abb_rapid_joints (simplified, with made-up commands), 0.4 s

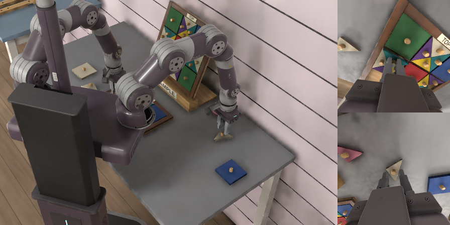R joints 44 51 25 87 1 16 -7, 350 -465 53, 1 0 -100, -61 -79 0, 32. L joints -21 43 43 73 0 22 6, 435 45 54, -1 0 -100, -25 -97 0, 13. Torso joints 822. Base. Camera -965 -590 1389, 69 19 -69, 28 -96 1
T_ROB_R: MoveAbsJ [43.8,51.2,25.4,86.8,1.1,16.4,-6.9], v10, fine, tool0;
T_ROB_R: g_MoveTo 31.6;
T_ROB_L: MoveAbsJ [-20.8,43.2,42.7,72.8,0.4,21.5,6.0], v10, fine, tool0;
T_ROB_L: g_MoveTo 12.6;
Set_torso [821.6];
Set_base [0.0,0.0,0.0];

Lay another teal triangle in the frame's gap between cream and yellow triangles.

T_ROB_R: MoveAbsJ [43.5,53.8,25.9,85.2,1.2,14.8,-6.8], v50, fine, tool0;
T_ROB_L: MoveAbsJ [-20.7,45.3,42.7,71.4,0.4,20.7,5.9], v40, fine, tool0;
T_ROB_L: g_MoveTo 0.4;
Set_base [0.0,-0.1,0.0];
